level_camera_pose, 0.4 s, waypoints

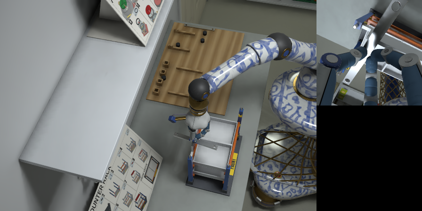R 37 1344 720, -5 98 -17, 40 18 90, 4, tips 0 -12 148, 8 7 144, -4 7 145. Base. Camera 1684, -7 84 54, 100 8 0
R509836430495598483540518590004t500500500i500500500m500500500 B500500500

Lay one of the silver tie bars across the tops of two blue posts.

R514846422496598480529520594000t500513493i493494495m509490493
